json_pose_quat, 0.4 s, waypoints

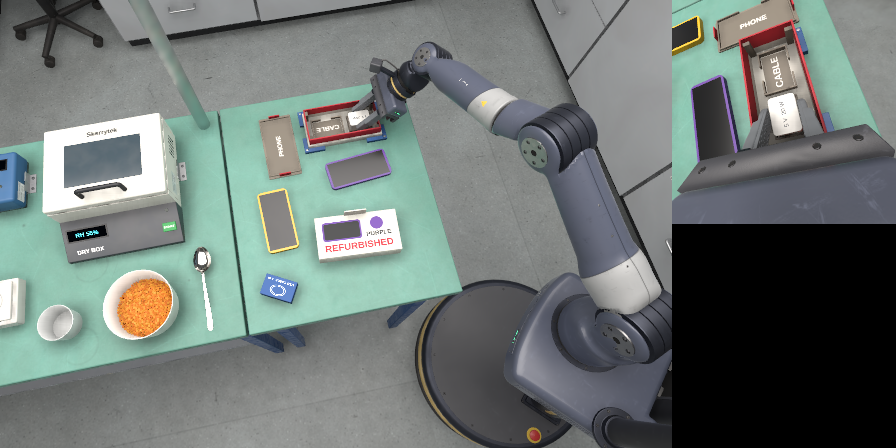R 755 -153 30, 47 49 -73, 72 -70 0, 40. Base. Camera 454 383 977, 19 -27 -94, -83 -56 -1
{"arm": {"position": [0.755, -0.153, 0.030], "rotation": [0.143, -0.857, -0.362, -0.337], "gripper": 0.040}, "base": [0.000, 0.000, 0.000]}

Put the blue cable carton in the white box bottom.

{"arm": {"position": [0.755, -0.154, 0.033], "rotation": [0.143, -0.857, -0.363, -0.337], "gripper": 0.052}, "base": [0.000, 0.001, -0.001]}
